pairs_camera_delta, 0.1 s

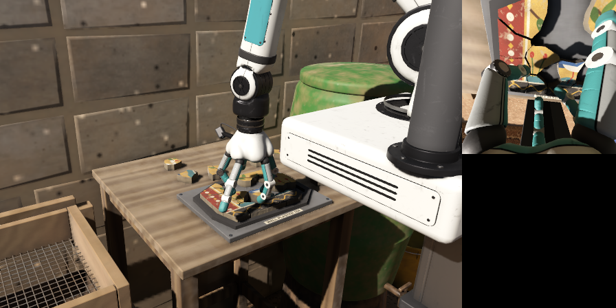R 41 85 933, -1 93 37, 98 8 -18, 59, tips 0 -38 146, 110 -36 132, 22 30 147, -22 30 147, -110 -36 132. Base. Camera 488, 1 -93 -37

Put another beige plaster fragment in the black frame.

position x=-18 y=-18 z=+41 rotation rx=+0.0 ry=-2.5 rz=-1.0 thumb thumb_x=+0 thumb_y=+0 thumb_z=+0 index index_x=+2 index_y=-1 index_z=-2 middle middle_x=+0 middle_y=+0 middle_z=+0 ring ring_x=+0 ring_y=+0 ring_z=+0 little little_x=-2 little_y=-1 little_z=-2
